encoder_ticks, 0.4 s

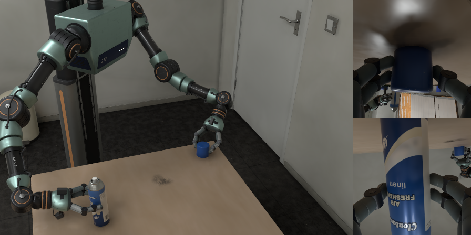R joints -18 60 52 -17 76 -31, 408 -557 831, 74 64 -20, -65 76 0, 49, tips 0 -38 145, 12 29 146, -12 28 146. L joints 37 -8 45 -136 85 -8, 576 -23 760, -8 -76 -65, 99 -13 3, 48, tips 0 34 145, 12 -30 146, -12 -32 146. Torso joints 667. Camera 1082 -1342 1748, -37 77 -51, 90 44 1
1842,2732,2638,1853,2909,1693,49,0,-38,145,12,29,146,-12,28,146,2473,1954,2561,496,3018,1960,48,0,34,145,12,-30,146,-12,-32,146,667

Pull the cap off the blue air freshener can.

1847,2728,2633,1846,2910,1695,35,0,-13,138,12,8,139,-12,8,139,2474,1955,2552,496,3014,1956,33,0,9,137,12,-11,141,-12,-12,141,666
